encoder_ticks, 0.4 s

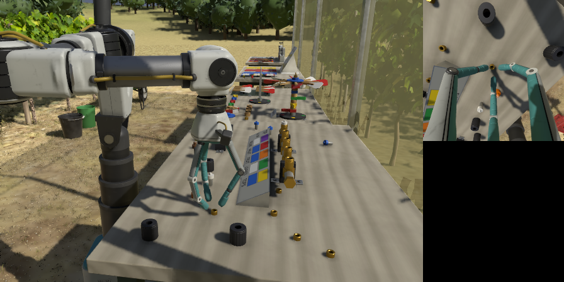R joints 99 102 -96 111 -92 90 21, 341 -500 31, 0 0 -100, -98 21 0, 28, tips 0 -20 199, 18 10 199, -17 10 200. Torso joints 299. Base. Camera 328 -1156 387, 2 95 -31, 100 -2 0
3178,3209,959,3315,1006,3068,2291,28,0,-20,199,18,10,199,-17,10,200,299,0,0,2048

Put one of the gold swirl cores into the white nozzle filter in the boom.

3161,3200,941,3297,998,3032,2283,16,0,-14,197,10,6,197,-9,6,197,299,0,0,2048
